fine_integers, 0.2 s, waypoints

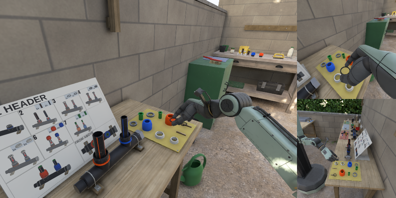R 596 -134 111, 57 37 -73, 54 -84 0, 20, tips 20 28 148, 20 81 150, 8 52 88, -13 49 77. Base. Camera 287 359 475, 63 -65 -43, -71 -70 2
59581,-13382,11081,-26375,-7753,-10344,1993,1954,2753,14847,2019,8090,14989,780,5220,8752,-1333,4907,7735,0,0,0

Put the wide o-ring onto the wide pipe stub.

60424,-9188,14120,-26122,-8191,-10319,1871,1921,2810,14873,2000,7955,14952,771,5225,8748,-1331,4863,7773,4,0,-3
